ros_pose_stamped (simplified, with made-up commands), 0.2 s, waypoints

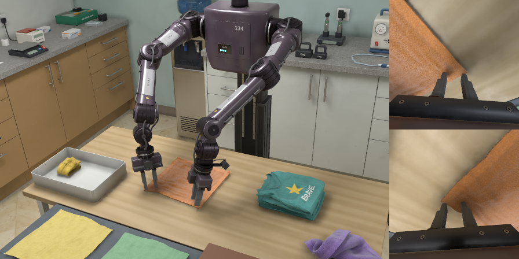R 655 -122 25, 17 17 -97, -71 71 0, 28. L 663 81 28, 17 -17 -97, 71 71 0, 28. Base. Camera 1732 708 985, -76 -44 -47, -47 88 -5
right_pose: {position: {x: 0.6554, y: -0.1224, z: 0.0252}, orientation: {x: -0.380, y: 0.917, z: 0.047, w: 0.111}}
right_gripper: {position: 0.0282}
left_pose: {position: {x: 0.6634, y: 0.0814, z: 0.0279}, orientation: {x: 0.380, y: 0.917, z: -0.047, w: 0.114}}
left_gripper: {position: 0.0284}
base: {forward: 0.0000, left: 0.0000, turn_left: 0.000}

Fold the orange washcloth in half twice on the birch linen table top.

right_pose: {position: {x: 0.6556, y: -0.1224, z: 0.0194}, orientation: {x: -0.378, y: 0.918, z: 0.048, w: 0.112}}
left_pose: {position: {x: 0.6657, y: 0.0803, z: 0.0209}, orientation: {x: 0.380, y: 0.917, z: -0.047, w: 0.114}}
base: {forward: -0.0007, left: 0.0000, turn_left: 0.000}
